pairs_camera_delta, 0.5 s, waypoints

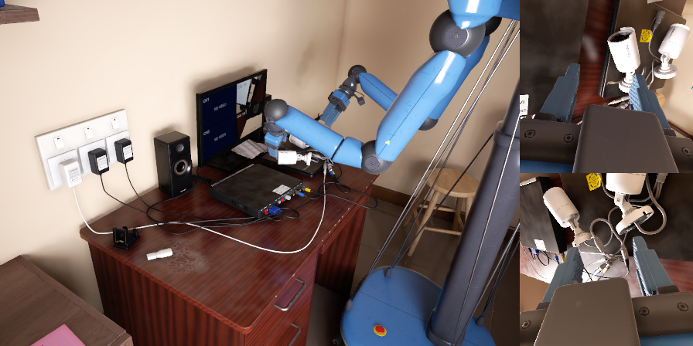R 275 -216 1568, -54 83 9, 43 19 88, 60. L 64 -96 1354, 6 41 91, 47 -82 33, 60. Base. Camera 708, 3 -88 -48

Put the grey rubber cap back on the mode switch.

done
